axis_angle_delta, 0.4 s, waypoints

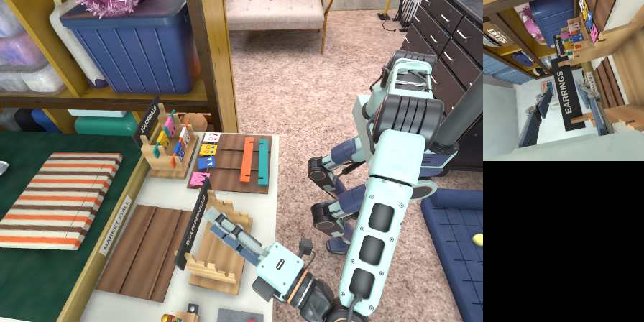R 510 462 177, 84 -54 0, 0 -1 -100, 60. Base. Camera 406 665 642, 12 -62 -77, -99 -10 -7

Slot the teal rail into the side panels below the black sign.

position: -3.1 -1.2 0.0; rotation: 1.00 -0.02 -0.09 16.9; gripper: 4.0
base: 0.0 0.0 0.0
